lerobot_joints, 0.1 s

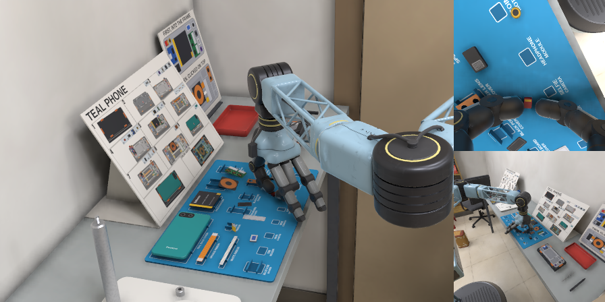R joints -67 95 -88 124 95 91 163, 583 85 5, 0 0 -100, -77 63 0, 13, tips 0 -19 158, 30 125 157, 0 17 160, -30 124 158. Torso joints 546. Camera 318 1273 759, 27 -85 -46, -96 -27 -7
{"j1.pos": -67.4, "j2.pos": 94.6, "j3.pos": -87.8, "j4.pos": 123.6, "j5.pos": 95.2, "j6.pos": 90.8, "j7.pos": 163.1, "grip.pos": 8, "thumb_x.pos": 0.0, "thumb_y.pos": -18.8, "thumb_z.pos": 158.0, "index_x.pos": 30.3, "index_y.pos": 124.5, "index_z.pos": 156.7, "middle_x.pos": 0.0, "middle_y.pos": 17.3, "middle_z.pos": 160.2, "ring_x.pos": -30.3, "ring_y.pos": 123.8, "ring_z.pos": 157.8, "t1.pos": 545.8}

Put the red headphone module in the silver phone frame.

{"j1.pos": -67.5, "j2.pos": 94.6, "j3.pos": -87.8, "j4.pos": 123.6, "j5.pos": 95.2, "j6.pos": 90.8, "j7.pos": 163.1, "grip.pos": 2, "thumb_x.pos": 0.0, "thumb_y.pos": -13.8, "thumb_z.pos": 158.0, "index_x.pos": 30.3, "index_y.pos": 124.6, "index_z.pos": 156.7, "middle_x.pos": 0.0, "middle_y.pos": 12.2, "middle_z.pos": 160.2, "ring_x.pos": -30.3, "ring_y.pos": 124.9, "ring_z.pos": 156.8, "t1.pos": 545.8}
